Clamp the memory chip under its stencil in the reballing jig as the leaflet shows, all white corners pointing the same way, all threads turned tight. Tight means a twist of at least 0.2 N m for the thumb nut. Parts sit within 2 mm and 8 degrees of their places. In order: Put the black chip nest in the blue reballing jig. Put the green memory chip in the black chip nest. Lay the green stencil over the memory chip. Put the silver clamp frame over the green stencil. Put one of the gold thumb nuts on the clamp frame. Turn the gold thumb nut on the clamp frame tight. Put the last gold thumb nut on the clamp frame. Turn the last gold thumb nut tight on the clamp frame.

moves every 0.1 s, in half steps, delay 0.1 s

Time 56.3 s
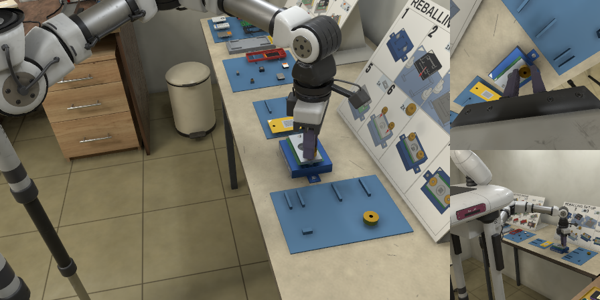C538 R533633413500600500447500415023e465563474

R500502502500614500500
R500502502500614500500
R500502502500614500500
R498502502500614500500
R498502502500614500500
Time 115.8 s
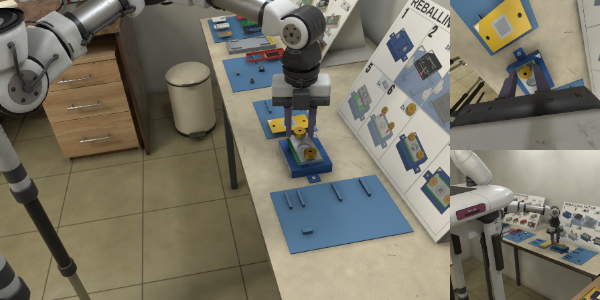C538 R530635431500600500600500507034e456562483

hold
hold
hold
hold
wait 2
R500500500500544500500
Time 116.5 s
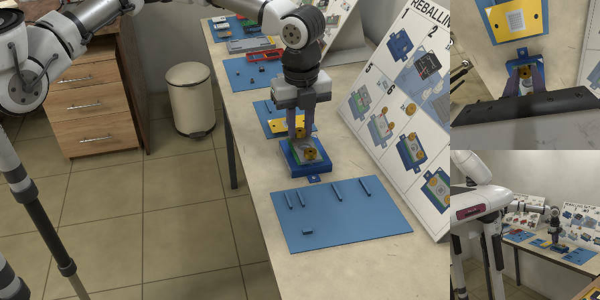C538 R530635431500600500598500518024e456561483

R500500500500590500500
R500500500500608500500
R500500500500608500500
R500500500500608500500
R500500500500610498500
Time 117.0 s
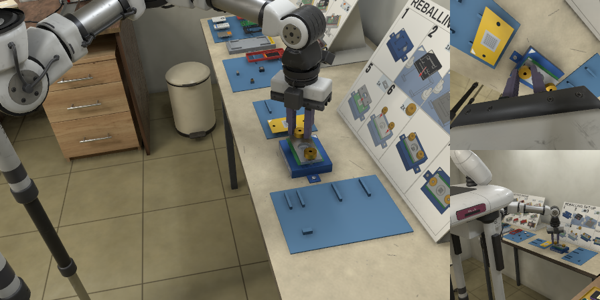C538 R530635431500600500572500431024e456565484

R500500500500610498500
R500500500500608500500
R500500500500608500500
R500500500500608498500
R500500500500608498500
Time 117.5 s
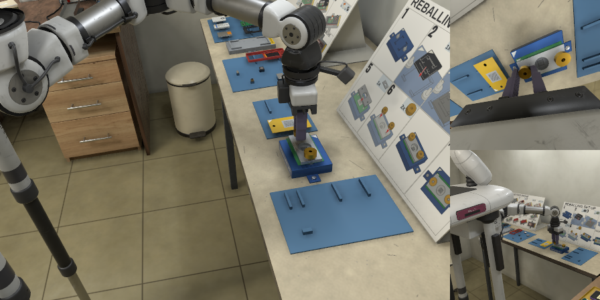C538 R530635430500600500478500402024e456568484

R500500500500610500500
R500500500500610500500
R500500500500608500500
R500500500500608500500
R500500500500610500500
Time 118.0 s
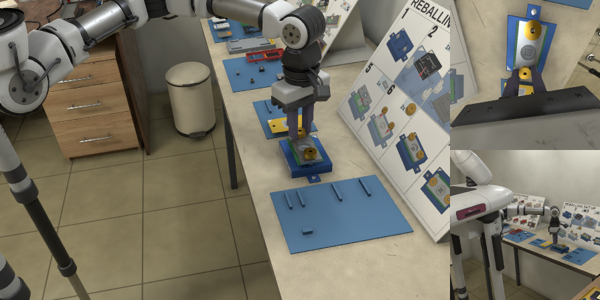C538 R530635430500600500409500459024e456571485

R500500500500610498500
R500500500500604498500
R500500500500586500500
R500500500500566500500
R500500500500556500500
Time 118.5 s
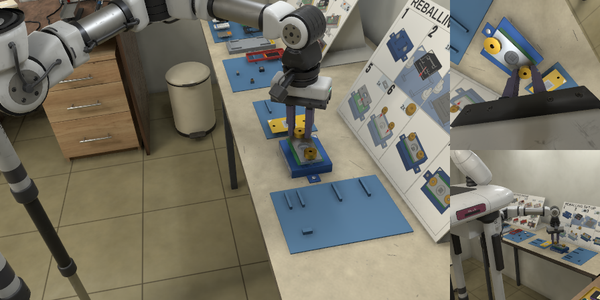C538 R530635430500600500414500551024e457573485

R500500500500554500500
R500500500500554500500
R500500500500554498500
R500500500500556498500
R500500500500554500500
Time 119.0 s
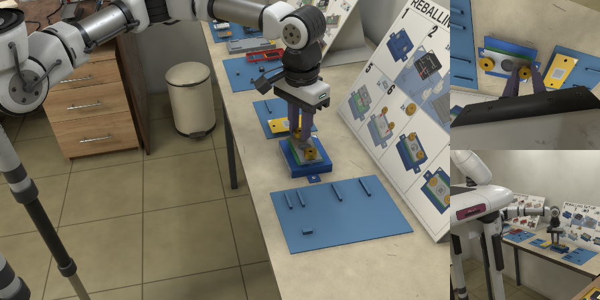C538 R530635430500600500445500584024e457574485

R500500500500488500500
hold
hold
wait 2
R500500500500500500512
hold
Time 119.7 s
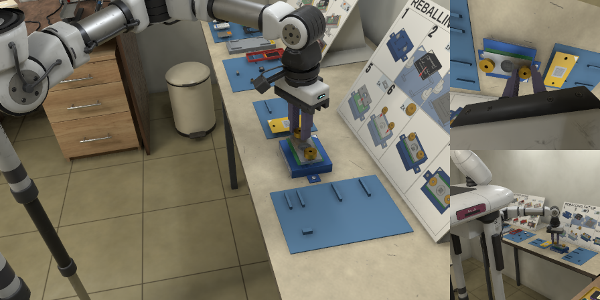C538 R530635430500600500445500584024e457574485

hold
hold
R500496500
R500480500
R498462500498496502534
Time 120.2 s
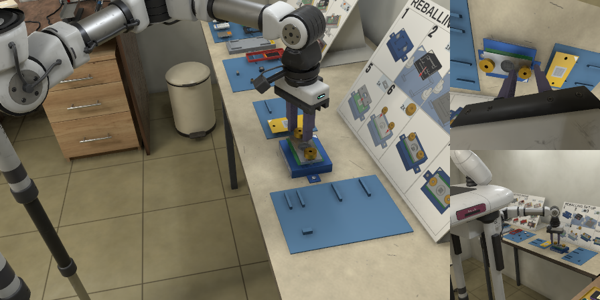C538 R530635430500600500445500584036e457574485

R494446500496482506500
R490440499492468508500
R488458497487456513500
R484478499485448515500
R484488499483446513500
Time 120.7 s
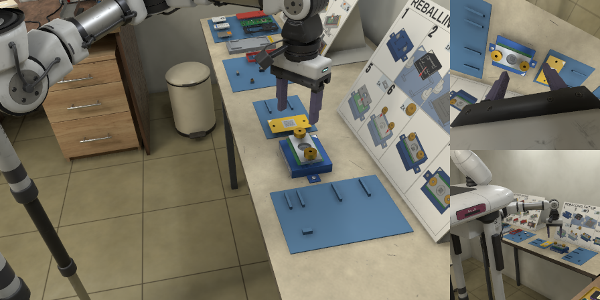C538 R528622430493599492425500566070e455569486

R484488497481446511500
R484486497481444509500
R484488499478444507500
R484488499478446505500
R484486499478446503500
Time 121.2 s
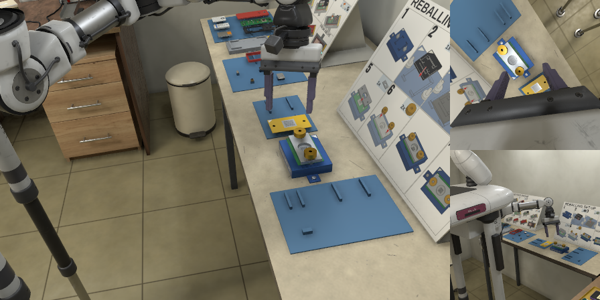C538 R524619430494595470402500519070e446572493

R484486497478446499500
R482488497478446497500
R482488497478444495500
R484486499480444493500
R484486499479446491500
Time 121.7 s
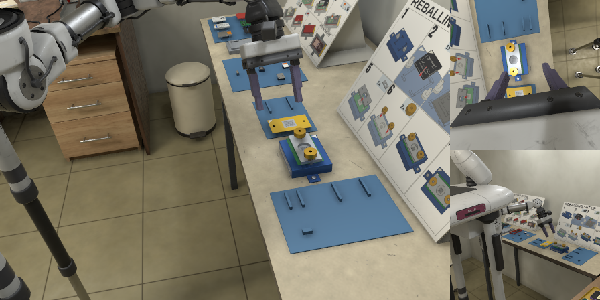C538 R520615429514588455404500472070e432575500

R484488497479446489500
R484490499483446489500
R486490499485452489500
R488490497489464491500
R492494498492476492500
